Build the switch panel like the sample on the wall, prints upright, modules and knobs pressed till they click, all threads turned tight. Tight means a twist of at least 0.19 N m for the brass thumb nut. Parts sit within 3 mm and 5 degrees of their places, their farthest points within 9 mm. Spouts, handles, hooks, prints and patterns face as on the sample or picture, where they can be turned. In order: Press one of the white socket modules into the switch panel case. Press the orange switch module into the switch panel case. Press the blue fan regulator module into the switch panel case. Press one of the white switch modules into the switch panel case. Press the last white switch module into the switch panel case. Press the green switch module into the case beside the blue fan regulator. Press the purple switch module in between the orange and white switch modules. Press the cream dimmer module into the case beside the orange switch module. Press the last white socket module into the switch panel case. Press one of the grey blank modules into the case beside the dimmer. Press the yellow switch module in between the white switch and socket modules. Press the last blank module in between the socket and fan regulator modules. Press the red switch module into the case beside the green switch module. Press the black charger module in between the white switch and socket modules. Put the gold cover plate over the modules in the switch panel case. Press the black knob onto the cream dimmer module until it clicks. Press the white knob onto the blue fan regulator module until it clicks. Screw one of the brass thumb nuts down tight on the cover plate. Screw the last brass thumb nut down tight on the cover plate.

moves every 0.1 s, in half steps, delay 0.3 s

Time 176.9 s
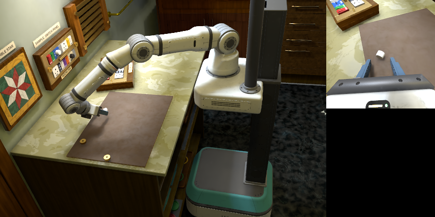C537 R404728553533571562588500453054e461645549

R507508512496538505500
R507508517496546505500
R507508517494546506500
R509510516496538505500
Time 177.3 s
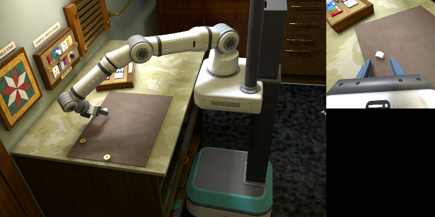C537 R404729554541572556581500442054e460647550

R508508514498528504500
R507506508498514501500
R503502505498506501460
R501500502500500500460
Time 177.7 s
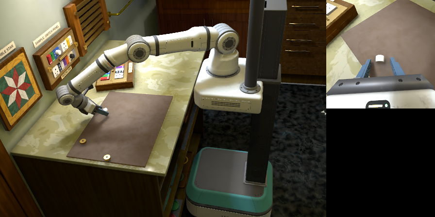C537 R406731557552575540561500421054e457650558

R500500500500500500460
R502500499500500500460
R500500500500500500465
hold
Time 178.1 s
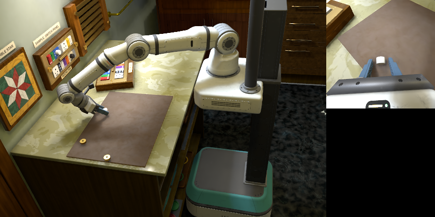C537 R406731558554576537557500418044e457649560

hold
hold
hold
R500496500
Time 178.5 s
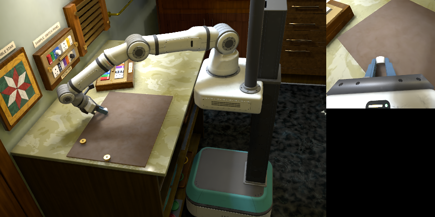C537 R406732558554575538557500418024e457649560

R500494500
R500488500496496505500
R500484500493490511500
R500480500484482521500
R502484499476476527500
R502488499467468535500
